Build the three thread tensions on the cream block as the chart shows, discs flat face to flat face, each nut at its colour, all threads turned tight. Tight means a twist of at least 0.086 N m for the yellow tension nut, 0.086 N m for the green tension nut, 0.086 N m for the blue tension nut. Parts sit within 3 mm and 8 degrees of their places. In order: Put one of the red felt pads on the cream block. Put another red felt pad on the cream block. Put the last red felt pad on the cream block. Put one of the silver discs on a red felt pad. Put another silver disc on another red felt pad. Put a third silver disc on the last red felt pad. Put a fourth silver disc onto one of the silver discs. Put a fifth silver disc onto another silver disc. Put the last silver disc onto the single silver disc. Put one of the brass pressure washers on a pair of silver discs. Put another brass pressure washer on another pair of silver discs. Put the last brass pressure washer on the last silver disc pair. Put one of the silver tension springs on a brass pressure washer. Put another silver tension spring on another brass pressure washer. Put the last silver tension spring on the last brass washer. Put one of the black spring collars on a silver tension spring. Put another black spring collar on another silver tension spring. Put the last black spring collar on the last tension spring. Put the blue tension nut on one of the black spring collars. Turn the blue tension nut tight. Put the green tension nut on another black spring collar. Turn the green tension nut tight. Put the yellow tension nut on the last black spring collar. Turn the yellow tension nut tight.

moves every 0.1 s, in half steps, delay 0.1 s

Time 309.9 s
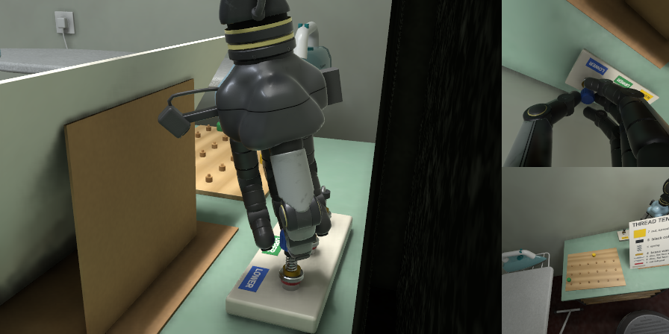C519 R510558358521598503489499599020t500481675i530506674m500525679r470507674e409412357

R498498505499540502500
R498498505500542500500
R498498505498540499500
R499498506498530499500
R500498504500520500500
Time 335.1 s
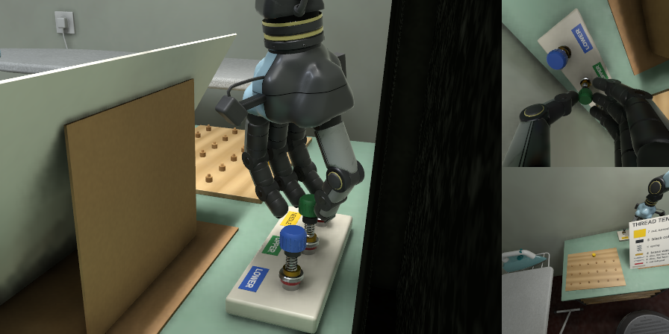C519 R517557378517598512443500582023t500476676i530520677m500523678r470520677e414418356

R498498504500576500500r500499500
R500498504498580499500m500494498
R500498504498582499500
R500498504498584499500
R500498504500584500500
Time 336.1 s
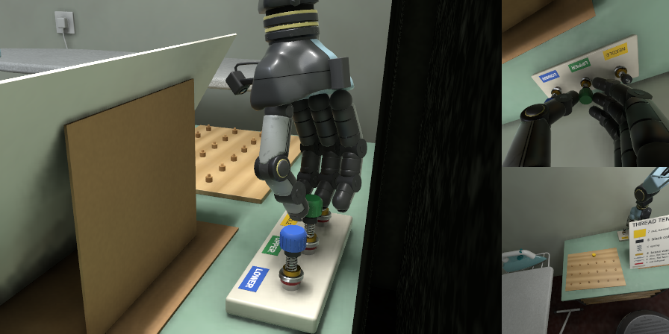C519 R517557378514598485574500567022t500477676i530520677m500523678r470519677e430403400

R502498501497530501500
hold
hold
R503498499500498500500t500505499m500495499
R503498499500494500500t500502500m500498500
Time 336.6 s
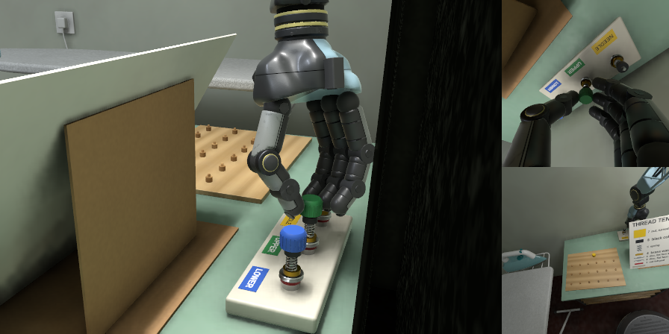C519 R517557378509598481589500545022t500477676i530520677m500523678r470519677e433404407

R501498498500476500500t500500499m500501500
R498500499500456500500t500500499i500501500r500501500
R498500499500434500500t500500499i500502500m500501500r500502500
R498500499500418500500t500499500m500501500r500502500
R499500497502412501500t500498500i500503500m500503500r500503500
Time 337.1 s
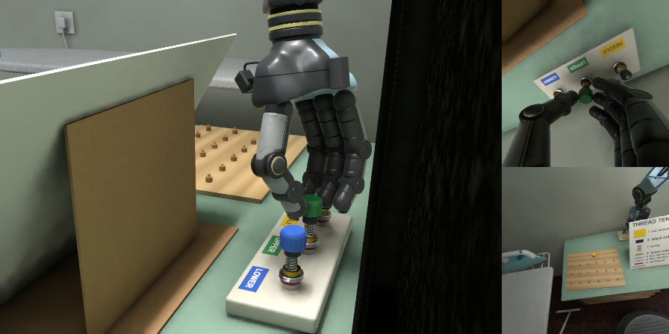C519 R517557378514598485572501569025t500475676i530521677m500524679r470519677e430403400

R500498496502414501500t500495500i500505500m500505500r500506500e459514392
R499500497503416499500t500494500m500503500
R497500497503416499500t500497500i500504501r500505501
R499500497503418499500
R501502498502420501500
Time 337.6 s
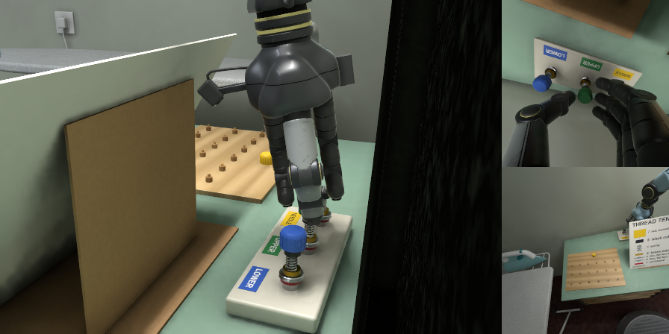C519 R517556378520598499501501600034t500470676i530526678m500528679r470526678e420407375

R501502498502420501500
R501500498502428501500
R500500496503442499500
R500500500503466499500
hold
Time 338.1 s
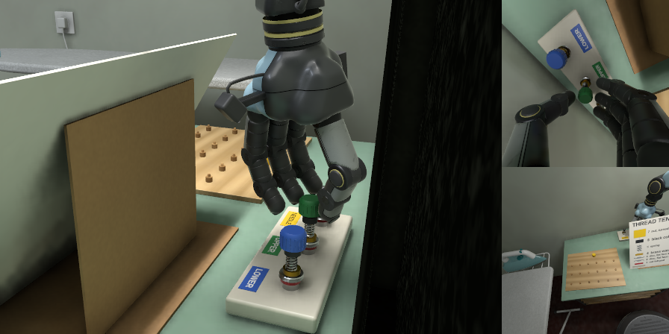C519 R517556378516598513439500579034t500470676i530527678m500528679r470527678e414419354

hold
hold
hold
Rt500501500i500499500m500498500r500499500
R498500499t500504500i500495500m500495500r500495500
R498500499500502500500t500505500i500494500m500494500r500494500
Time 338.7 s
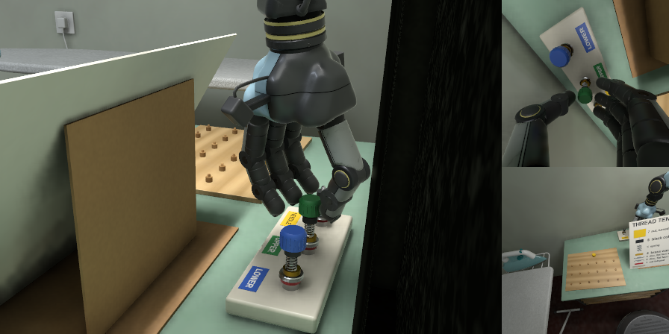C519 R517556378516598514435500576033t500470676i530527678m500527679r470527678e413421352

R498500499500504500500t500505500i500494500m500493500r500494500
R500500500t500505500i500495500r500495500
R500500500500504500500t500501500i500499500m500498499r500499500
R500500500500508500500t500503498i500499499m500497498r500499499
R500500500498522499500t500506498i500498499m500495498r500498499
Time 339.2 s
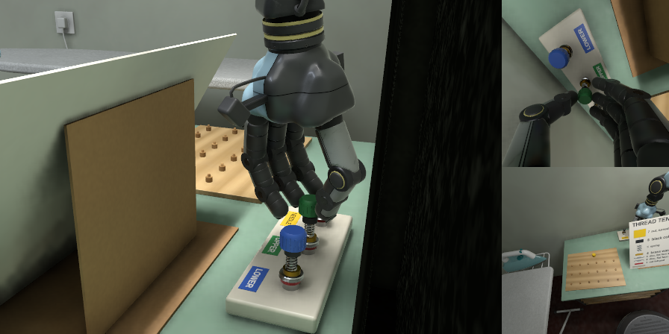C519 R517557378516598514437499578024t500475676i530520678m500522679r470520678e413420353

R500500500498542499500
R499498502500562500500
R498500504500574500500m500494499
R500498504500580500500i500499500r500499500
R500498504499580502500m500493498
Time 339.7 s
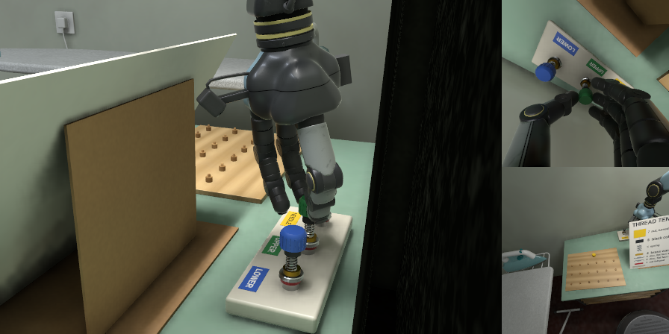C519 R517557378521598504482499598022t500476676i530518677m500522679r470518677e417412365

R501500503497580501500
R501500503498582499500
R501498503498584499500
R504498502499586502500
R504500502499586502500
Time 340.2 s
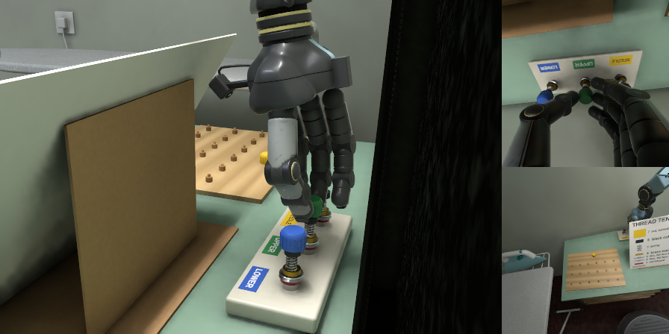C519 R517557378518598490555499584022t500476676i530517677m500522679r470517677e425403389

R504500502497576501500
R503498499497560501500
R503498499497534501500
hold
hold
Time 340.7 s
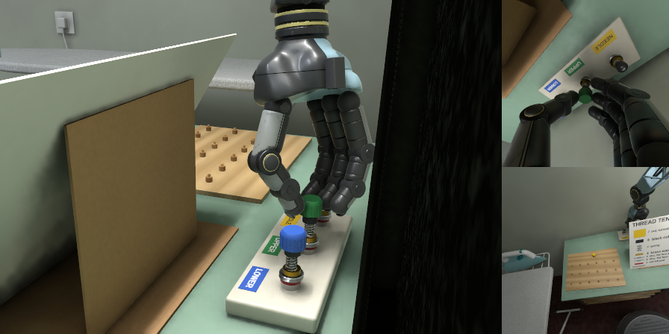C519 R517557378509598482589500545022t500476676i530517677m500522679r470517677e433404406

Ri500499500r500499500
R500500500500498500500t500503499m500497499
R500500500500492500500t500499500i500501500m500501500r500501500
R498500499500476500500
R498500499500456500500i500502500m500501500r500502500
R498500499500434500500t500499500i500502500m500501500r500502500
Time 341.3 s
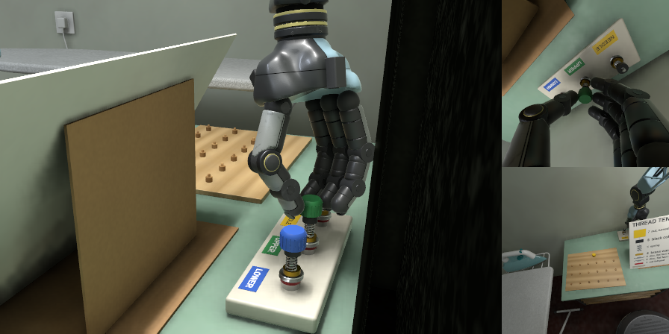C519 R517557378511598482586500551025t500475676i530517677m500523679r470517677e432404405

R496500498502418501500t500498500i500502500m500502500r500502500
R497500497502412501500t500494500i500506500m500505500r500506500
R498500495502412501500i500508500r500508500
R499502497502416501500t500497500
R499500497503418499500t500500499m500500499
